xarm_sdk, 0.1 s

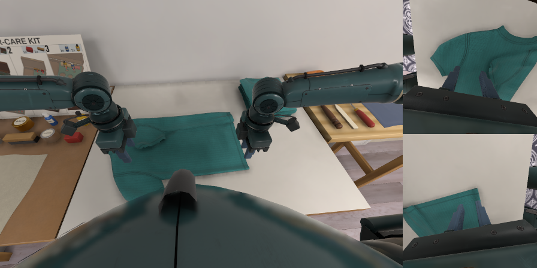R 371 -174 864, -1 1 -100, -100 1 1, 27. L 387 178 890, 0 1 -100, 100 -1 0, 46. Base. Head -6 52. Camera 104 -8 1301, 62 -6 -78, -10 -100 0
right.set_servo_cartesian([371.1, -174.4, 864.0, 179.5, 0.4, -90.5])
right.set_gripper_position(211)
left.set_servo_cartesian([386.9, 177.8, 889.6, -179.8, -0.4, 89.7])
left.set_gripper_position(353)
base.move(0.0, 0.0, 0.0)
head.move(-5.6, 51.6)

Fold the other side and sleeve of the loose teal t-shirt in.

right.set_servo_cartesian([371.0, -174.3, 863.3, 179.5, 0.4, -90.5])
left.set_servo_cartesian([351.6, 159.4, 888.6, -179.5, -0.1, 89.7])
left.set_gripper_position(323)
